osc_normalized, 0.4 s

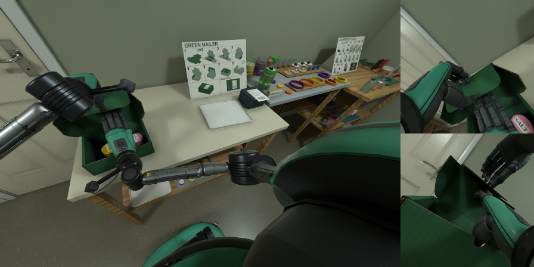R 563 50 70, 81 5 -58, 58 1 81, 96, tips 15 -37 105, 21 130 107, 4 130 108, -12 131 104, -30 124 84. L 587 39 213, 45 1 -89, -89 0 -45, 36, tips 16 -19 125, 21 -69 125, 4 -72 125, -12 -73 122, -28 -75 109. Base. Head -30 42. Camera 128 -42 484, 55 -37 -75, -50 -87 7

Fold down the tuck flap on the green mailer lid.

[0.002, 0.001, -0.002, 0.000, 0.000, 0.000, -1.00, -0.008, 0.006, 0.006, 0.000, 0.000, 0.000, 0.000, 0.000, 0.000, 0.000, 0.000, 0.000, 0.000, 0.000, 0.000, 0.047, 0.008, 0.168, 0.005, 0.445, 0.014, 0.25, -0.007, -0.007, -0.006, 0.000, -0.019, -0.001, 0.000, 0.000, 0.000, 0.000, 0.000, 0.000, 0.000, 0.000, 0.000, 0.000, 0.000, 0.000, 0.000, 0.000]
